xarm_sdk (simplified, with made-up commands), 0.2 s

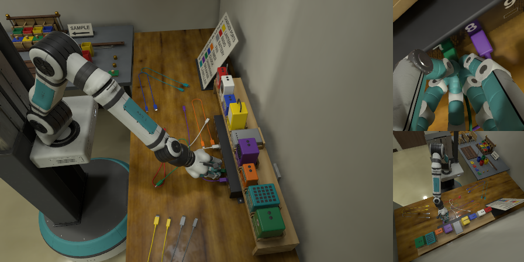R 653 -216 28, 67 4 -74, -74 -2 -67, 1, tips 0 -12 143, 14 -5 151, 4 4 150, -7 4 147, -14 -5 153. Base. Camera 509 -709 906, 9 62 -78, 99 -13 1
arm.set_servo_cartesian([652.9, -216.4, 28.4, -137.6, 0.7, -87.4])
arm.set_gripper_position(4)
arm.move_thumb(0.0, -11.6, 142.6)
arm.move_index(13.7, -4.6, 150.6)
arm.move_middle(3.9, 4.3, 150.1)
arm.move_ring(-6.9, 3.5, 146.5)
arm.move_little(-13.6, -5.5, 153.0)
base.move(0.0, 0.0, 0.0)

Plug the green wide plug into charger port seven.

arm.set_servo_cartesian([653.1, -216.0, 28.3, -137.6, 0.8, -87.4])
arm.set_gripper_position(151)
arm.move_thumb(0.0, -22.6, 146.6)
arm.move_index(21.7, -6.6, 145.6)
arm.move_middle(13.9, 19.3, 146.1)
arm.move_ring(-13.9, 18.5, 146.5)
arm.move_little(-22.6, -7.5, 146.0)
base.move(0.1, 0.0, 0.0)
